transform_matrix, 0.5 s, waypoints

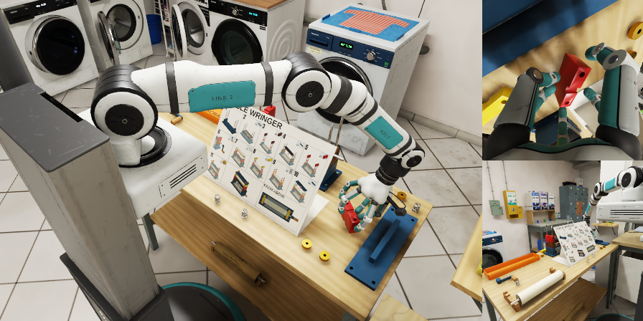R 533 -355 43, -27 23 -93, -18 94 29, 75, tips 0 -20 147, 64 -21 147, 29 39 146, -39 54 147, -20 -7 147. Base. Camera -219 -546 879, 56 50 -67, 66 -75 -1
matrix: -0.946 -0.181 -0.269 0.533 -0.247 0.940 0.235 -0.355 0.210 0.288 -0.934 0.043; gripper: 0.075; thumb: 0.000 -0.020 0.147; index: 0.064 -0.021 0.147; middle: 0.029 0.039 0.146; ring: -0.039 0.054 0.147; little: -0.020 -0.007 0.147
base: 0.000 0.000 0.000

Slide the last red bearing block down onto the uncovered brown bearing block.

matrix: -0.946 -0.181 -0.269 0.533 -0.247 0.940 0.234 -0.355 0.210 0.288 -0.934 0.044; gripper: 0.051; thumb: 0.000 -0.021 0.147; index: 0.044 -0.014 0.148; middle: 0.029 0.040 0.146; ring: -0.027 0.038 0.148; little: -0.019 -0.007 0.147
